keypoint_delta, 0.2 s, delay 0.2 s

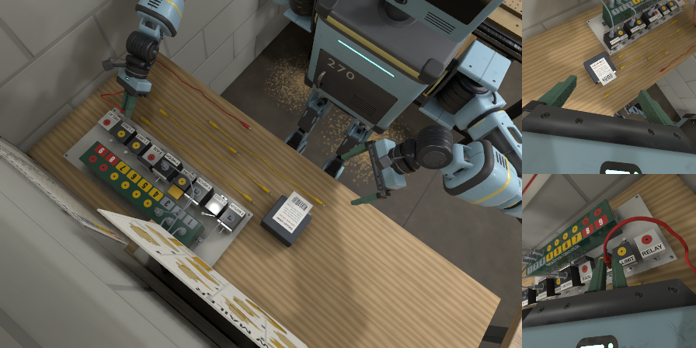R -353 1003 546, -34 68 -66, -68 31 67, 11. L 285 809 274, -58 81 -8, -12 1 99, 110. Base. Camera 1140, 7 94 33, 100 -7 0

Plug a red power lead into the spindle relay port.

R437531507462497515473478498 L500501500500499500500499500 B500500500
